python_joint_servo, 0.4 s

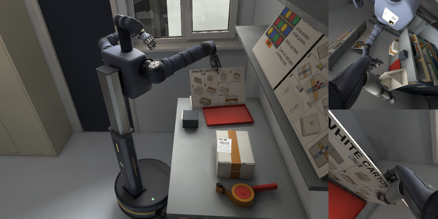R joints 103 22 -124 61 98 -59 -18, 683 -235 241, -5 -59 -81, 62 61 -49, 31, tips 15 24 125, 21 70 125, 4 70 126, -12 71 122, -28 73 109. L joints 80 70 -70 91 149 -84 -103, 470 262 393, 21 -52 -83, 49 79 -37, 96, tips 15 12 123, 22 -105 124, 4 -106 125, -12 -107 122, -28 -103 103. Torso joints 841. Base. Camera -757 -1173 1095, 55 61 -57, 70 -71 -8
right.servo_j([1.801, 0.383, -2.158, 1.070, 1.714, -1.035, -0.316])
right.gripper.move(0.031)
right.move_thumb(0.015, 0.024, 0.125)
right.move_index(0.021, 0.070, 0.125)
right.move_middle(0.004, 0.070, 0.126)
right.move_ring(-0.012, 0.071, 0.122)
right.move_little(-0.028, 0.073, 0.109)
left.servo_j([1.390, 1.221, -1.215, 1.592, 2.599, -1.465, -1.799])
left.gripper.move(0.096)
left.move_thumb(0.015, 0.012, 0.123)
left.move_index(0.022, -0.105, 0.124)
left.move_middle(0.004, -0.106, 0.125)
left.move_ring(-0.012, -0.107, 0.122)
left.move_little(-0.028, -0.103, 0.103)
torso.move(0.841)
base.move(0.000, 0.000, 0.000)

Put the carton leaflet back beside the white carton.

right.servo_j([1.801, 0.383, -2.157, 1.071, 1.714, -1.035, -0.315])
right.gripper.move(0.022)
right.move_thumb(0.015, 0.030, 0.125)
right.move_index(0.021, 0.065, 0.125)
right.move_middle(0.004, 0.065, 0.126)
right.move_ring(-0.012, 0.065, 0.122)
right.move_little(-0.028, 0.068, 0.109)
left.servo_j([1.390, 1.222, -1.215, 1.595, 2.599, -1.464, -1.798])
left.move_index(0.022, -0.105, 0.125)
left.move_little(-0.028, -0.105, 0.102)
